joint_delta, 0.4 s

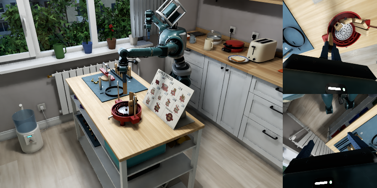R joints 127 48 -82 131 -47 99 -92, 248 -151 360, -1 0 -100, -1 100 0, 110. L joints 121 68 -121 50 -81 96 156, 440 633 258, 0 0 -100, 5 100 0, 11. Torso joints 377. Base. Camera 315 2151 1000, 0 -87 -49, -100 0 -1

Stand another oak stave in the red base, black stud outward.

L454525463496529425495489
